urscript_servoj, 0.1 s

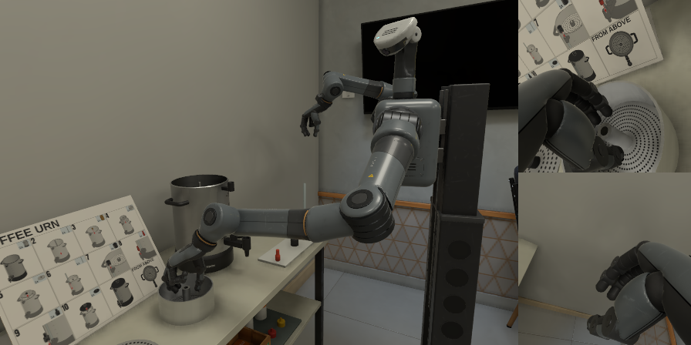R joints 113 128 -90 135 -97 83 -121, 400 -338 397, 1 -1 -100, 87 -50 1, 30, tips 16 23 124, 26 70 125, 6 70 125, -13 40 66. L joints 9 61 -24 95 35 -51 43, 585 443 66, 0 0 -100, -97 -23 0, 39, tips 17 -19 124, 26 -75 125, 6 -75 124, -13 -40 67. Torso joints 671. Base. Camera 116 1163 539, 33 -92 -20, -94 -33 -3
servoj([1.9682, 2.2275, -1.5758, 2.3490, -1.6908, 1.4458, -2.1169]) # right
rq_move(174) # right
set_thumb([0.016, 0.023, 0.124]) # right
set_index([0.026, 0.070, 0.125]) # right
set_middle([0.006, 0.070, 0.125]) # right
set_ring([-0.013, 0.040, 0.066]) # right
servoj([0.1549, 1.0562, -0.4161, 1.6595, 0.6122, -0.8827, 0.7477]) # left
rq_move(151) # left
set_thumb([0.017, -0.019, 0.124]) # left
set_index([0.026, -0.075, 0.125]) # left
set_middle([0.006, -0.075, 0.124]) # left
set_ring([-0.013, -0.040, 0.067]) # left
set_torso([0.671])
set_base([0.000, 0.000, 0.0000])

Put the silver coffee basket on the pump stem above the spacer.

rq_move(173) # right
set_thumb([0.017, 0.023, 0.123]) # right
set_middle([0.006, 0.069, 0.125]) # right
servoj([0.1547, 1.0477, -0.4210, 1.6497, 0.6008, -0.8735, 0.7494]) # left
rq_move(150) # left
set_thumb([0.017, -0.018, 0.124]) # left
set_ring([-0.013, -0.041, 0.067]) # left
set_base([0.000, 0.000, 0.0001])
